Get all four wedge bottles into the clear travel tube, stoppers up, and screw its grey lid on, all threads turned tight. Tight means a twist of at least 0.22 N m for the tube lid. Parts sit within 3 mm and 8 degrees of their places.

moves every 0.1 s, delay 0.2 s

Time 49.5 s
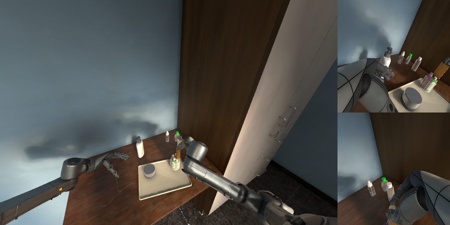C529 R518638383447577537558500582002t516537634i518562635m507549568r489546560e596636297 L433652361581557491489500401104t509510633i525388635m506387635r489387631e367597262

R502517498t501516494e502502495
R501517499t502516495
R501520499t502516495
R500522499t502516495
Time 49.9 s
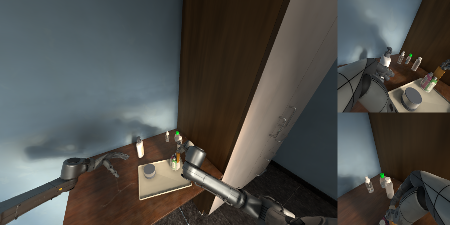C529 R518646383447576538559500581002t516537634i517562635m507549568r489546560e597637293 L433652361581557491489500401104t509510633i525388635m506387635r489387631e366597262

R500523499t502516495
R500521499t502516495
R501518499t501512496i502488496
R501512499t500504499i500496499e500500499
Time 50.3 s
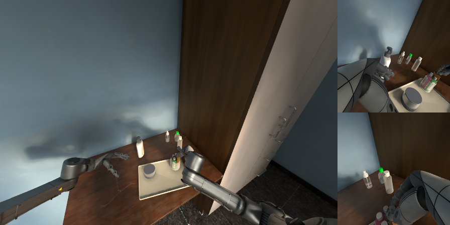C529 R518656383447576537558501581002t516537634i517562635m507549568r489546560e596640288 L433652361581557491489500401104t509510633i525388635m506387635r489387631e366597262

R500506499t500499500i500501500e501499501
R501502499e499500501
Ri500501500
R500500499t500499500
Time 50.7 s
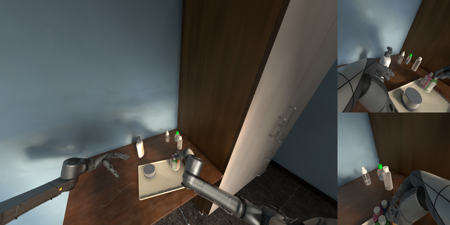C529 R518660383447576538559500581005t516535634i517564635m507549568r489546560e596641287 L433652361581557491489500401104t509510633i525388635m506387635r489387631e366597262

Rt500498500i500502500
Rt500497500
R498495498t500498500
R492484496500499500500t500498500i499503500
R482475495499494498500
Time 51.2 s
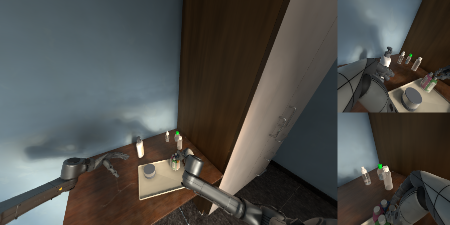C529 R518660383447576538559500581008t516533634i517566635m507549568r489546560e596641287 L433652361581557491489500401104t509510633i525388635m506387635r489387631e366597262

R469477493496483493500t499494500i499506500m500501503r500498504
R461485491495473489500t499492500i500509500m500500505r500497507e502475543
R461491492495467487500t498489500i500511500m500499504r500497507
R465495493496465486500t498489500i500512500m500498507r500499506
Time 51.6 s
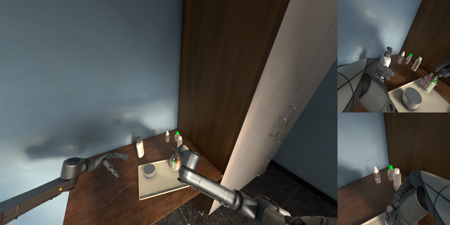C529 R506652380448582522539500592017t515528634i516572635m507549571r489544564e595635299 L433652361581557491489500401104t509510633i525388635m506387635r489387631e367597262

R467498492498464485500t498489500i500511500m500499507r500500505
R467500492500464485500t498489500i500511500
R467501492502464485500t498490500i500510500m500500503
R467503491504464486500t499494500e484468535
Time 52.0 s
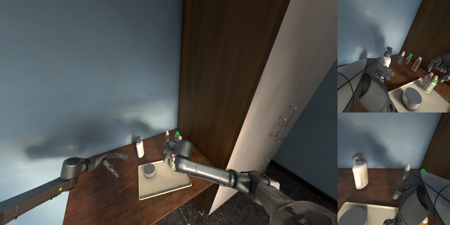C529 R491652376463593496488500599037t513514634i516587635m507547579r489543571e593622316 L433652361581557491489500401104t509510633i525388635m506387635r489387631e366597262

R468506491506464487500
R468509490508464488500
R467515489509465489500
R470519490509468491500
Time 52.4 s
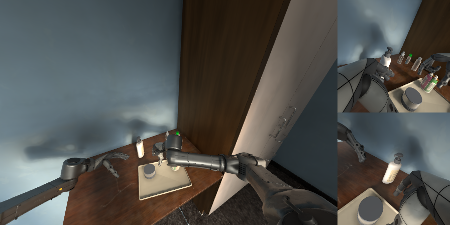C529 R478655372488599491440500580046t512508634i516593635m507547580r489543571e585611329 L433652361581557491489500401104t509510633i525388635m506387635r489387631e367597262

R479522493507476494500
R489519495505484497500
R496511497503492499500
hold
